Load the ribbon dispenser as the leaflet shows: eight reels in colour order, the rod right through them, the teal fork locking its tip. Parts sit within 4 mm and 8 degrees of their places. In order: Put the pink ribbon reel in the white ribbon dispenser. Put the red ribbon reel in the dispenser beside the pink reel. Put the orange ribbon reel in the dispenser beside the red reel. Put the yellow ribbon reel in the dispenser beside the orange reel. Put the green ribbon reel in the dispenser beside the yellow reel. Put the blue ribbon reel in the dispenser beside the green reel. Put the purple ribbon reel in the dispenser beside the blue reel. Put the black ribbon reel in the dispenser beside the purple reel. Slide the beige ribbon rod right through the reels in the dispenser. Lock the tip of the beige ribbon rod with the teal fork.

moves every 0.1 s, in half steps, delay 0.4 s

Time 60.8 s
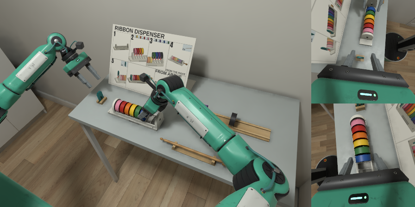C547 R476661384449582526545500589066e554633294 L420646417553581473455500411050e333632366

R598504501
R596506498
R596504498
R596504498
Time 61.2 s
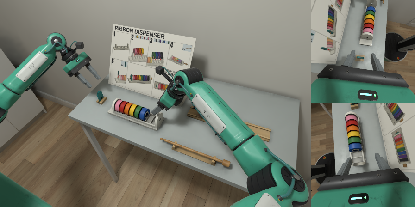C547 R493656385448582526545500589075e561628289 L420646417553581473455500411050e333632366

R596504500
R588504500500500502500
R572504499
R554502500
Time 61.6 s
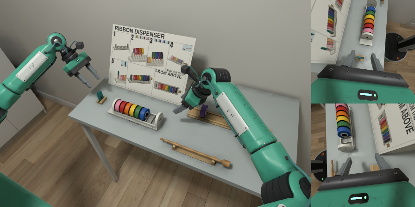C547 R514657385448581526545500589075e566627283 L420646417553581473455500411050e333632366

R540500499
R526500498
R514500497
hold
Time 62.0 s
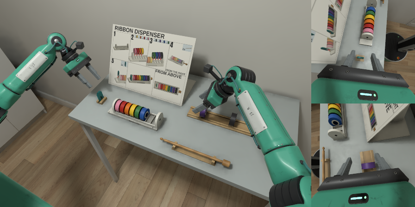C547 R532659386447581526545501589075e569626279 L420646417553581473455500411050e333632366

R500498498
hold
R500498498502500500500
hold
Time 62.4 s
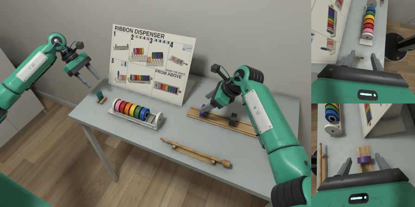C547 R537659386447581526545501589075e570625279 L420646417553581473455500411050e333632366

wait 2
R500508498
R500526498
R500538498
R500542496
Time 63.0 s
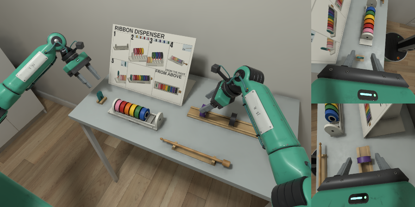C547 R537659386447580527545500589075e570625279 L420646417553581473455500411050e333632366

R498536496
R500524498
R500514498500500500471
hold
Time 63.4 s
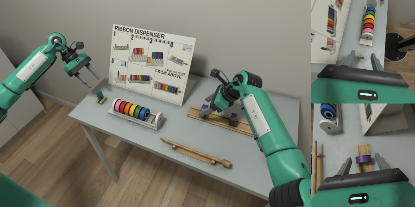C547 R537665386447580527545500589075e569627278 L420646417553581473455500411050e333632366

hold
hold
hold
hold
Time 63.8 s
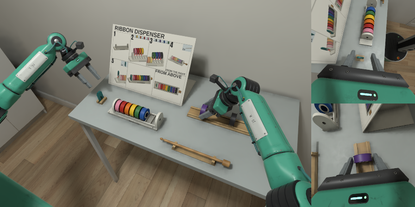C547 R537670386447580527545500589055e568630278 L420646417553581473455500411050e333632366

R500486498
R500466498
R496444498
R492422495
R468420494
R434444492
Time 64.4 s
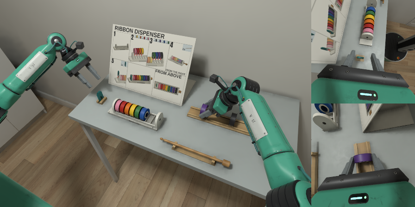C547 R537669386447580527545500589055e568629278 L420646417553581473455500411050e333632366

R408470492
R398488491
R396498489
R396502489
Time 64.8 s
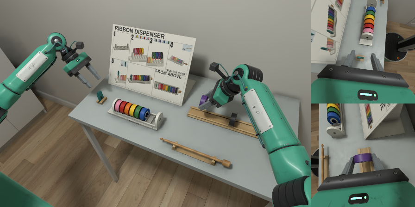C547 R534655386447580527545500589055e570624279 L420646417553581473455500411050e333632366

R394500489
R398500489
R402510490
R412526490
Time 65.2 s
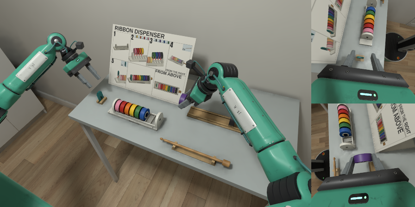C547 R513651384447581527545500589055e568625282 L420646417553581473455500411050e333632366

R436540492
R466546496
R486540497
R496528498
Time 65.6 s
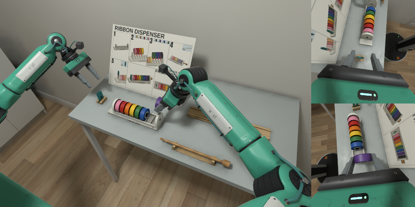C547 R489653382447581526545500589055e563627288 L420646417553581473455500411050e333632366

R500516496
hold
hold
hold
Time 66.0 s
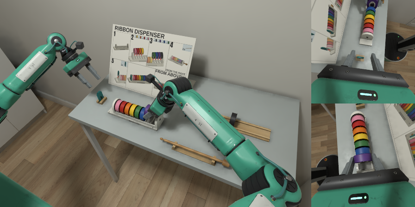C547 R480662382447581526545500589055e558633289 L420646417553581473455500411050e333632366

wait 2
R500500498
R500504498
R500508498
R500508498
R500506498
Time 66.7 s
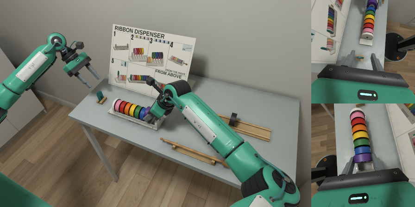C547 R480665381447581526545500589055e558634289 L420646417553581473455500411050e333632366

R500506498
R500508496
R502508496
R502506498
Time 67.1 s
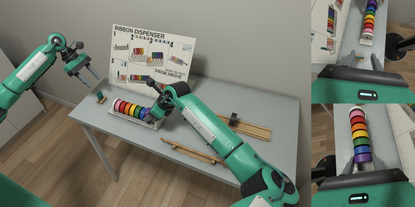C547 R480666382447581526545500589055e558634289 L420646417553581473455500411050e333632366

hold
hold
hold
R500498496500500500514
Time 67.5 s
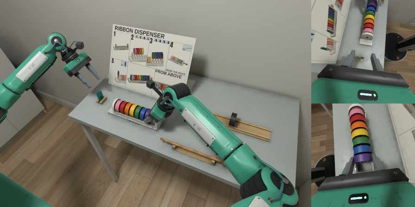C547 R480668381447581527545500589055e558635288 L420646417553581473455500411050e333632366

R500498496500500500511
hold
hold
R502486498
R502468498
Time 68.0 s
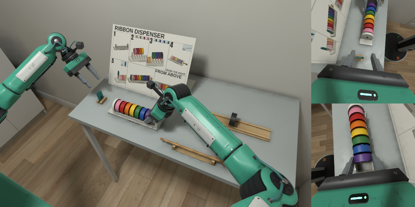C547 R480669382447581526545500589060e557635288 L420646417553581473455500411050e333632366

R512448497500500498500
R530434494498500496500
R559446490497500492509
R587474488495500490500
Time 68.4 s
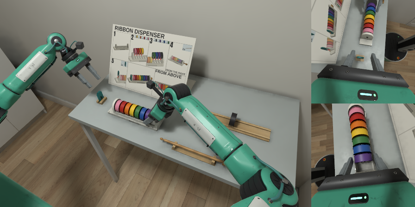C547 R480668382447581526545500589066e558635289 L420646417553581473455500411050e333632366

R603496487493500487500
R607504485493500485500
R605506485493500485500
R607504485493500485500
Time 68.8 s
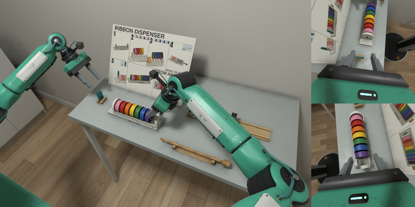C547 R487656381450583525545500589071e562628288 L420646417553581473455500411050e333632366

R609504485493500485500
R607504485493500485500
R607504487493500485500
R607504487493500485500
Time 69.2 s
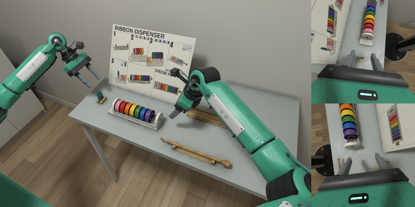C547 R510657378459589521545500589075e569623282 L420646417553581473455500411050e333632366

R605504485493500485500
R601502485493500485500
R587504488493500487500
R565502490495500490500
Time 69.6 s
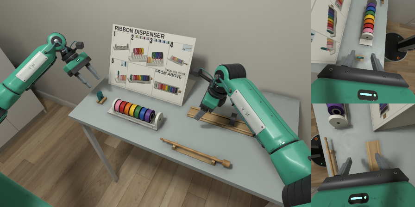C547 R534658376468594516545500589075e574618277 L420646417553581473455500411050e333632366

R547500493
R530500494498500496500
R518498495
hold
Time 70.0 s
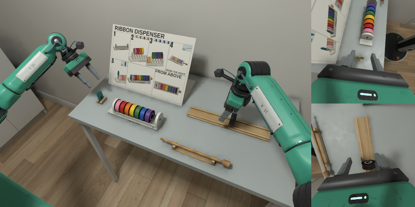C547 R556659373478597511545500589075e576614275 L420646417553581473455500411050e333632366

hold
hold
hold
hold
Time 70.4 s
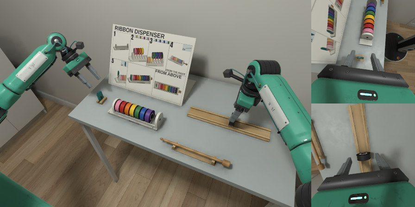C547 R564659373481598509545501590075e576612274 L420646417553581473455500411050e333632366

R500510498
R500526498
R500538496
R500542496
R500536498
R500524498
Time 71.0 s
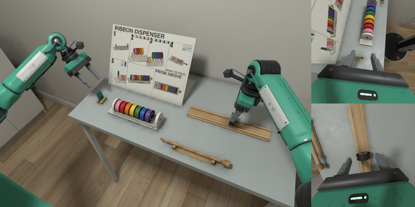C547 R564660373481598509545500589075e576612274 L420646417553581473455500411050e333632366

R500512496500500498471
R498504498
hold
R500498498
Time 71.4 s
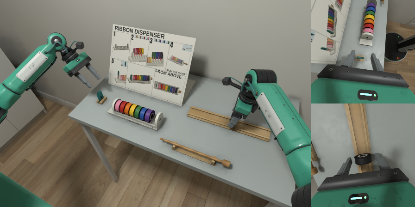C547 R564669372481598509545501590075e576616274 L420646417553581473455500411050e333632366

hold
hold
hold
hold
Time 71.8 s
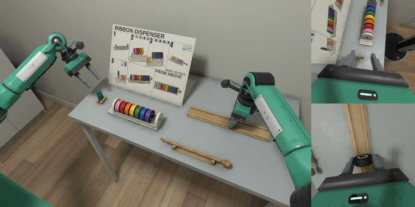C547 R564671372482598509545500590055e575617274 L420646417553581473455500411050e333632366

R500486498
R500468498
R496444498
R492422497
R472422500
R438440504
R413464506
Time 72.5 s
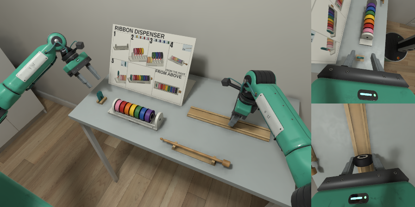C547 R564668373482598509545500589055e576616274 L420646417553581473455500411050e333632366

R401482505
R397494505
R397498505502500502500
R397498507
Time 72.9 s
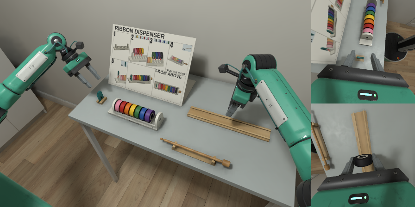C547 R557653373482598509545500590055e576610276 L420646417553581473455500411050e333632366

R397496507
R397496507
R395496505
R399496505
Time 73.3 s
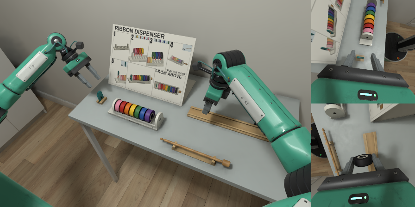C547 R535651375482598509545500589055e573611282 L420646417553581473455500411050e333632366

R399496505
R401500505500502500500
R412504504
R436516502
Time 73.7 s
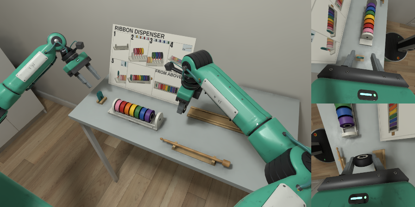C547 R512650377482598509545500589055e566612291 L420646417553581473455500411050e333632366

R468538500
R490550499
R500548498
R502538496
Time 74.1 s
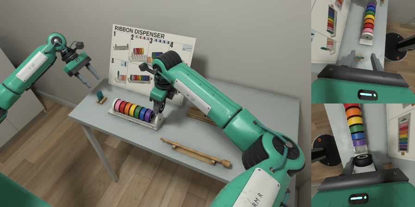C547 R490651378482598509546500589055e556613301 L420646417553581473455500411050e333632366

R500526496
R500514498
hold
hold
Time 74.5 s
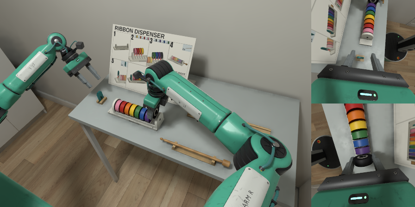C547 R485661379482598509545500589055e553618302 L420646417553581473455500411050e333632366

hold
hold
hold
R502500496
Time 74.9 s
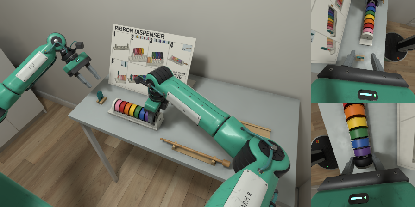C547 R485665379482598509546500589055e553620301 L420646417553581473455500411050e333632366

R502504496
R502508496
R500508498
R500508498
R500508498
R502508496
R500508496
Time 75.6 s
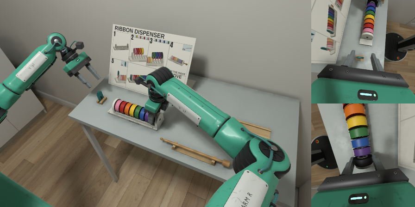C547 R486666378482598509545500589055e553620301 L420646417553581473455500411050e333632366

R500506498
hold
hold
R500498496500500500515
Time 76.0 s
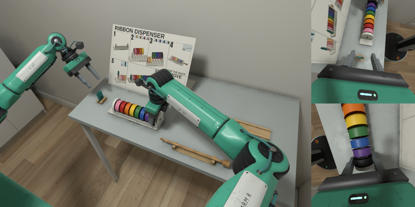C547 R486668379482598509546500589055e553622301 L420646417553581473455500411050e333632366

R500498496500500500511
hold
hold
R502494498 L500498496
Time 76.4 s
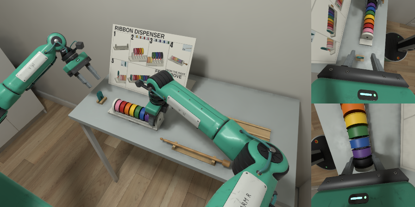C547 R486669379482598509546500589055e553622301 L420646417553581473455500411050e333632366

R502480498 L500500496
R502460496 L500504498
R511442487502500502500 L498506498
R524436476504500506481 L498508498
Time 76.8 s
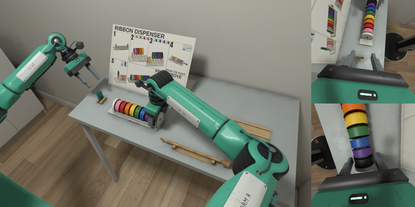C547 R486669378482598509546500589066e553622301 L420646417553581473455500411050e333632366

R545454459505500510500 L500508498
R564480442507500515500 L500510498
R572496435507498516500 L498512498
R572498435507498516500 L498512498
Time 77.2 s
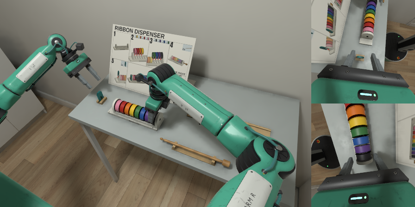C547 R487660377481598510546500589066e555618300 L420648417553581473455500411050e333632365

R569500434509500517500 L496512498
R569502434509500517500 L496512498
R571500435507500516500 L498510498502498500500
R572500435507500516500 L498510498
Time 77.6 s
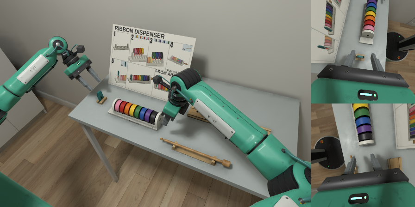C547 R501656365470594515545500589047e568619284 L419650417553581473455500411050e332633365

R572500435507498516500 L498508498
R571500435509498517500 L498506498
R571502435509500517500 L498506498
R570506437507500515500 L498504498
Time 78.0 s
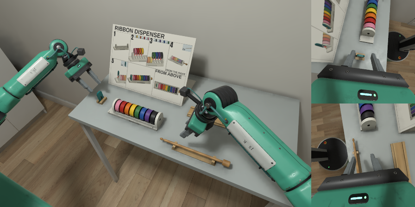C547 R517656351459589521545500589047e580622260 L419653417553581474455500411050e331634364

R566516444505500512500 L498504498
R559524454503500510500 L498504500
R546528465 L498504500
R532524478502500502500 L500504498
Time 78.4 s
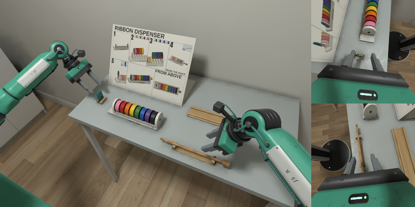C547 R533656336448581527545499589047e585620235 L418655417553581474455500411050e331635363

R521520485
R513512491 L498500498
R504506496
hold
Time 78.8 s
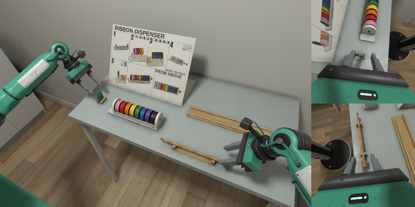C547 R545662328443577529545500589047e586618220 L418656417553581474455500411050e331635363

hold
R500498498
hold
hold
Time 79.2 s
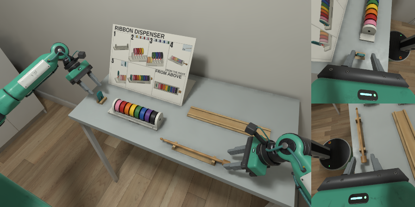C547 R547664326443577529545500589047e585618218 L418657417553581474455500411050e331635363

R498498498
hold
R498500498 L498502500
R498512498 L498518504
R498524498 L499534508
R498528500 L500540506
R498526498 L498538504
R498520498 L498530500
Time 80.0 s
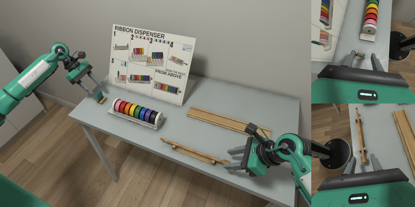C547 R547665326443577529545500589047e585618218 L418658418553581474455500411050e331635363

R500512498500500500464 L498520498500500500470
R500506498
hold
L500498498
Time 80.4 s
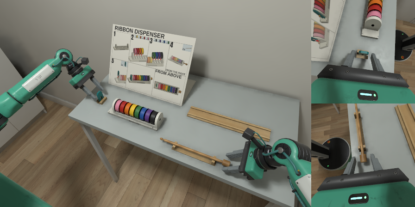C547 R547670326443577529545500589047e585620218 L418666419553581474455500411050e332638362

hold
hold
hold
R498492500 L498488498
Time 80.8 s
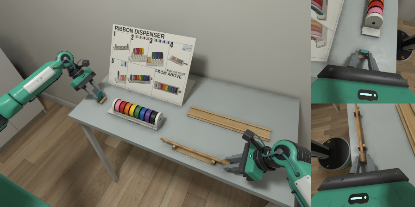C547 R547672326443577529545500589021e585620218 L418668419553581474455500411029e332639361

R498478500 L498472498
R502470506 L504456494
R505470520 L513442487
R510480537 L528450476
R515492551 L547472463
R514498555 L555492454
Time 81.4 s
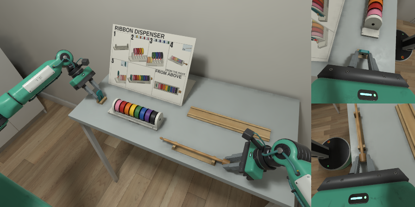C547 R547670326443577529545500589021e585620218 L418666419553581474455500411029e332638362

R513500551 L555498454
R507502541 L547500459
R498504530 L536500466
R495506520 L526500476
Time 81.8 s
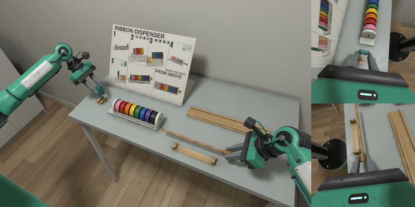C547 R549666334443577529545500589021e585622226 L424656414552581474455500411029e333636364

R493506510 L517500483
R494504504 L509498489
hold
L500498498
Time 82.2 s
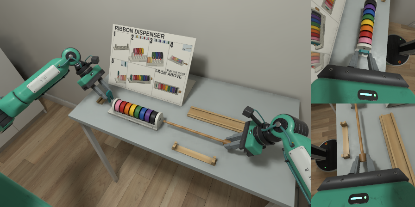C547 R551667344443577529545500589021e584625235 L435657406552581474455500411029e337639364

hold
hold
hold
R496498500
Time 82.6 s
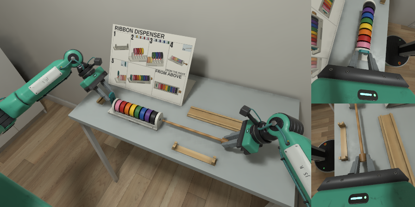C547 R550668346443577529545500589021e583626237 L438657403553581474455500411029e338640364

R494498502
R492498503
R490498503
R490498501
R490498501
R490498503
R492498503
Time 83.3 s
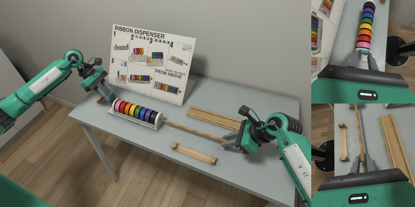C547 R549668346443577529545500589021e583626237 L438657403553581474455500411029e338640364

R492498503
R490498503
R492498501
hold
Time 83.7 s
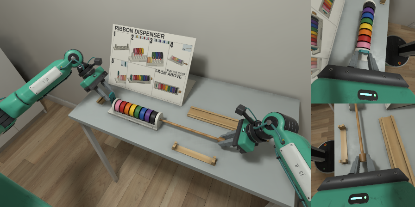C547 R547668347443577529545500589021e583627238 L438657403553581474455500411029e338640364

hold
R496498500
R482498507
R465498516
